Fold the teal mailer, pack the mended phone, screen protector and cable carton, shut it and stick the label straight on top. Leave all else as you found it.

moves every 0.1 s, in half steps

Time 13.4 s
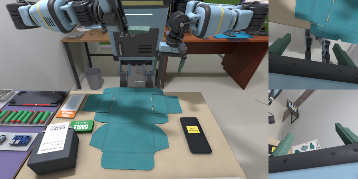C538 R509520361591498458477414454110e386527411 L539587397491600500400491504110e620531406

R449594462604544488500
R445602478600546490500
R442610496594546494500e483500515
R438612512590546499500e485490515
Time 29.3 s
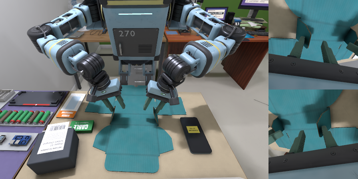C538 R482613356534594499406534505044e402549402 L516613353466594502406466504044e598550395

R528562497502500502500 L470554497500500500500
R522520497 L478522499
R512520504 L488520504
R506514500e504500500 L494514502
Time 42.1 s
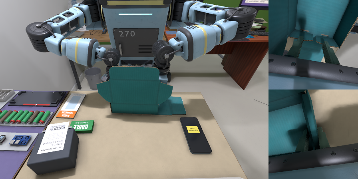C538 R476619380500598479400502506021e401546402 L527607374499600500505500600051e599533393

R486496501500500504490
R490498498500500504490
R494506498500500502492
R496514498
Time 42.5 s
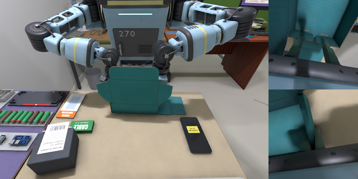C538 R474619380499598479400500507010e400546402 L527607374500600500505501600051e599533393

R500516498
R500522498
R500524498502498500497
R500524500
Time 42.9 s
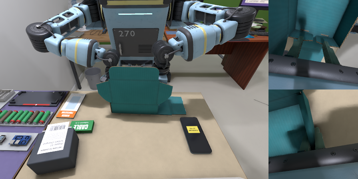C538 R474620380498598479400500506010e401547402 L527607374500600499505501600051e599533393

hold
R500522500502500498500
hold
hold
R500514500 L502492506
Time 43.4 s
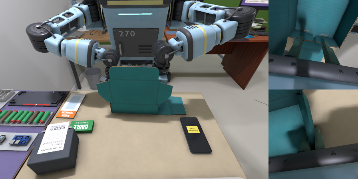C538 R474621380499598479400500506009e401547402 L527607374500600499505501600051e599533393

R500508500e500496498 L506470506500496500493
R500506500 L522468501496474500500e524478511
L540482500494448502484e541484520
L550494500494436504500e547492526
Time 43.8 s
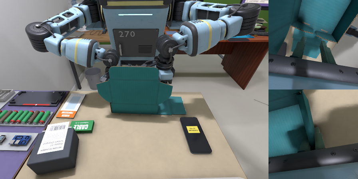C538 R474621380499598479400500506009e401546402 L531602375499600498486502599037e604530395

L554498498494436502492
L552498498496436502500
L552502498498436502492
L552510496500436502500
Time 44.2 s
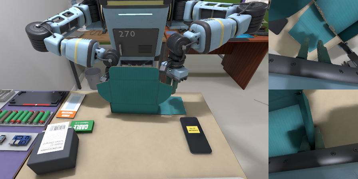C538 R474621380499598479400500506009e401546402 L543602375500600494442504581021e614530402

L552516496502436502492
L552520496504436502500e531506525
L552522494504436502495
L552522494504436502500
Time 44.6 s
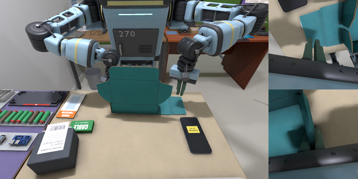C538 R474621380499598479400500506009e401546402 L554605374500600496411502545005e621532407

L550528496506438502495
L546548494504450502500
L538568495502464500500e513526514
L524570497502482500500e502524504
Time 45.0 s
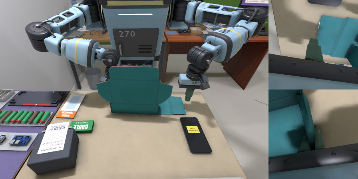C538 R474621380499598479400500506009e401546402 L564615373500600500400500509000e626537412

L508554500e496520498
L496532500500500500500
L490510500
L484504501
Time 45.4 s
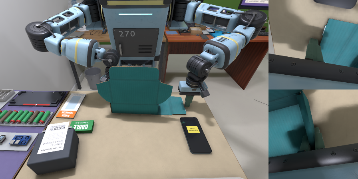C538 R474621380499598479400500506009e401546402 L564622373500600500400500506000e625540411

L482504501
L484504501
hold
hold
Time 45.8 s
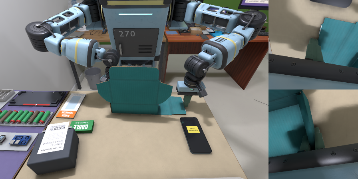C538 R474621380498598479400500506009e401546402 L562622373501600500400501506000e624540410

hold
L494496500498500502500
L492488500
L492478498496500508500
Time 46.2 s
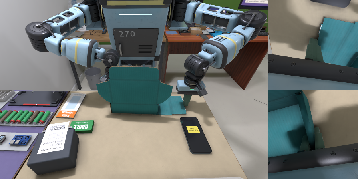C538 R474621380498598479400500506009e401546402 L562621373500600499400500506000e624540410

L490470500495500518500
L488466500493500528500
L484462501491500536500
L478458501492500544500
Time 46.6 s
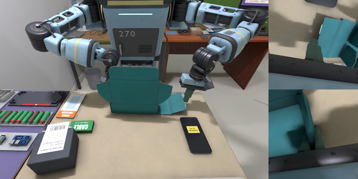C538 R474621380498598479400500506009e401546402 L560613373479598493402479506000e631539418

L470454503492498548500
L462450503490494548500
L452452504488494545512
L444460504489496536500e511498518
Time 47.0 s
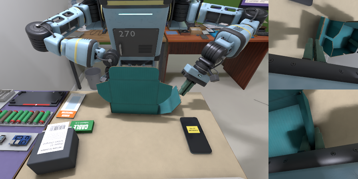C538 R474621380498598479400500506009e401546402 L552603374449585484414449505012e638539428

L440470504495496528527
L438480502499498520500
L436492502500500512527
L434504503500500506500
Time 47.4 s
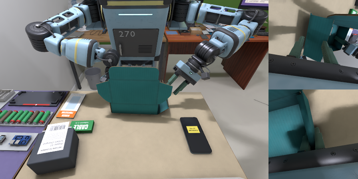C538 R474621380498598479400500506009e401546402 L539600374439577483421439505052e636540425

L436516504500500502522
L438524504
L444528504500500500506e464514457
L462526505500500498500
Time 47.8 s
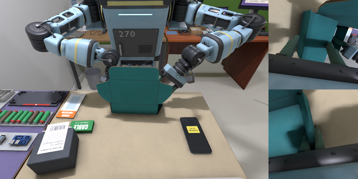C538 R474621380499598479400500506009e401546402 L526605375439577482421439505073e629543416

L478518507500502494486
L484516507499502484500
L486518503499500472484
L490524500498500460500
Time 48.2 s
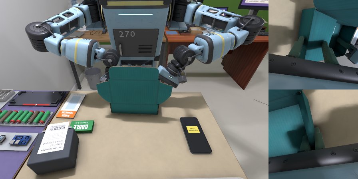C538 R474621380498598479400500506009e401546402 L523608376450585482413450505048e623544410

L496530498498500454497
L500534498496500454500e430488447
L502540498496500456497e428490451
L504536498497500462500
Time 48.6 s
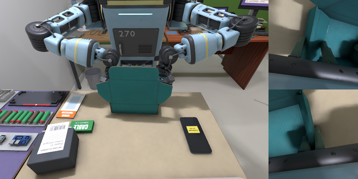C538 R474621380499598479400500506009e401546402 L523615376480596480402480506042e609541399

L506536498499500468496
L508524498499500474500
L508516498499500480493
L510506498499500486500
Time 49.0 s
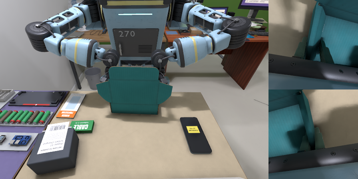C538 R474621380499598479400500506009e401546402 L524619376496598480400497507032e600542394

L512502498500498492487
L514496497
L516494497500500498490
L512496498500500496490
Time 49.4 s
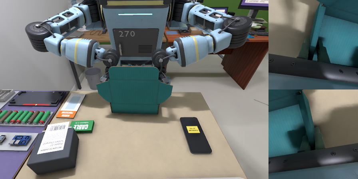C538 R474621380499598479400500506009e401546402 L526618376497598480400498506018e600541394

L508498498500500496490
L504506498498500498492
L502514500
L500518500500500498500
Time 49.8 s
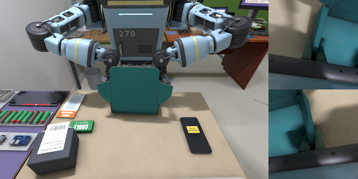C538 R474621380499598479400500506009e401546402 L527619376498598479400500506010e601541394

L498520500
L498522500502500500497
L498522500502500500504
hold
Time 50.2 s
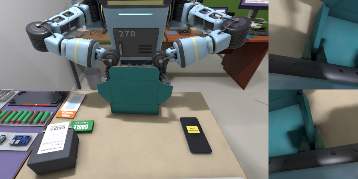C538 R474621380499598479400500506009e401546402 L527620376499598479400500506010e600542394

L498522500
hold
hold
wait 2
R497502474 L497510474e492498496
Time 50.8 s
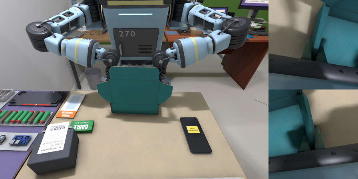C538 R474621380499598479400500506009e401546402 L527620376499598479400500506010e600542394

R496500446 L496504448e488492492
R495500428 L495502428500500500500e486492493
R495500432 L495502432
R495500432 L495502432
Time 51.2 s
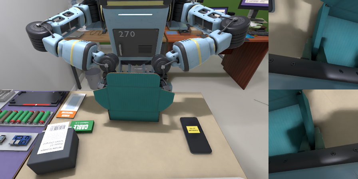C538 R473621368499598480400500506009e403545401 L526620363499598480400500506009e597541393

R496500440 L496500440
R499500462 L497500462
R499500486 L499502486
hold
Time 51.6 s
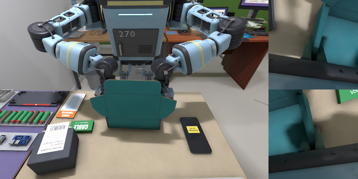C538 R473621359499598480400500506009e405545400 L525620355499598480400500506009e594542392

hold
R500500500500500500513 L500500500500500500513
hold
hold
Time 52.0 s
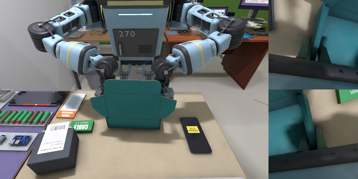C538 R473621360498598480400500506022e405545400 L525620355499598480400500506022e594542392

hold
R500476500 L500476500
R500430502e490460498 L500432500e508458500
R490404504500500500508e478444505 L508402500e518442503
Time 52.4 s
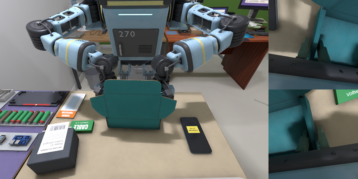C538 R473614359499598480400500506022e404541400 L525614355499598479400500506022e595538392

R470414511504500500500e465452515 L522400499e528444511
R441448520508500500519e447470528 L544416498
R413482527510502500500e426486545 L572434497
R395504534512502500524e418498557 L592454488504498500515
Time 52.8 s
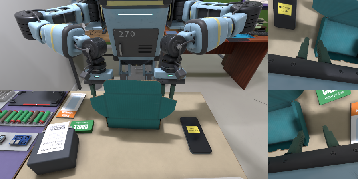C538 R461602363499599484400500506049e393534406 L535595355498598479400500506022e605528396

R393506536514500499500e420500563 L595472472508498500500
R391508536514500499524e426500567 L582496459512496498532
R391510534514500499500e431498571 L560518450514496497500
R391506532512500500524 L540530444514496499528
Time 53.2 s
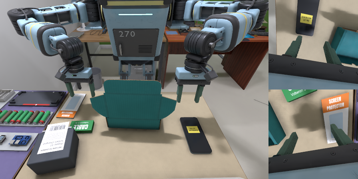C538 R438603371500600493400500506087e377534420 L552593347499599486400500504058e613527401

R391508534512502500500 L530540445514496499500
R417506527510502500500 L528540443514496499528
R460504514506500500500 L526540443514496497500
R492500502 L520532455512496500500
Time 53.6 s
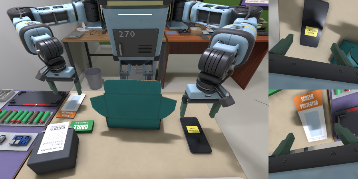C538 R421604377501600500400501507106e368535432 L558601335500600498400500501100e605533396

R500500498 L509516480
hold
hold
L502500500
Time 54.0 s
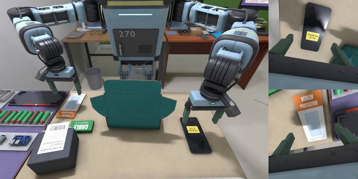C538 R421604376500600500400500507106e368535432 L559603332499600500400499500100e602535395

L500522498500498498500
L498558498
L498580500500498500500e486534497
L498578500e486532497
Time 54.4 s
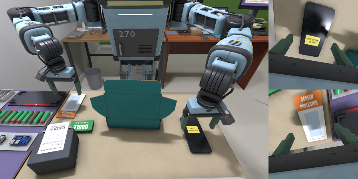C538 R421604376500600500400500507106e368535432 L559614332500600501400500499100e600539394

L500558500498498500496
L500536502
L500512500
L498506500
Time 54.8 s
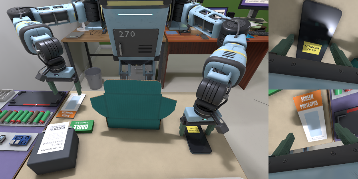C538 R421604376500600500400500507106e368535432 L559622332500600500400500498096e599543394

hold
L500500500500500500495
hold
L500500500500500500460
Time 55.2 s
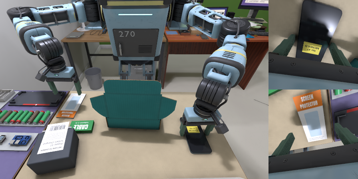C538 R421604376500600500400500507106e368535432 L559622332500600500400500498090e599543394

L500500500500500500460
L500500500500500500460
L500500500500500500490
L500500500500500500490
L500500500500500500490
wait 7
L500456500500502500500
